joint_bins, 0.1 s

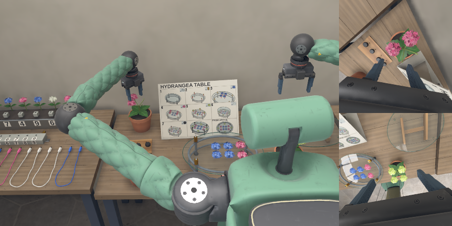R joints 111 53 -90 119 -71 99 -113, 632 -213 382, 0 0 -100, 0 -100 0, 110. L joints 108 56 -109 81 101 -88 63, 869 512 245, 0 0 -100, 64 -77 0, 60. Torso joints 590. Camera -555 257 1168, 80 5 -59, 1 -100 -7

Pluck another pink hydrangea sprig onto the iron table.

128 128 128 128 128 128 128 255 127 128 129 124 128 127 124 138 128
